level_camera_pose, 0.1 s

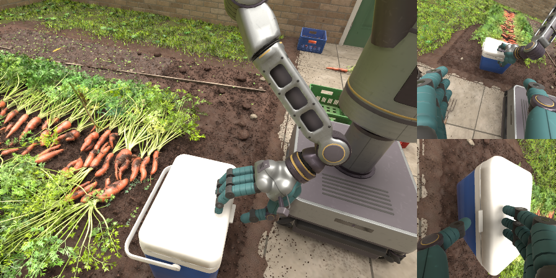R 118 668 404, -63 78 -5, -77 -61 19, 85, tips 0 -58 232, 37 55 235, 0 55 235, -37 61 234. L 518 386 132, -77 58 25, 14 -23 96, 202, tips 0 120 232, 37 -117 234, 0 -117 234, -37 -117 234. Camera 1069, 3 67 74, 100 -5 0
R529667351437578495423439519085t500500500i500500500m500500500r500500500 L629596283423558525514477596202t500500500i500500500m500500500r500500500

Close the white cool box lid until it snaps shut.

R530670351440580495421442520086t500499500m500501500r500493500 L629597283
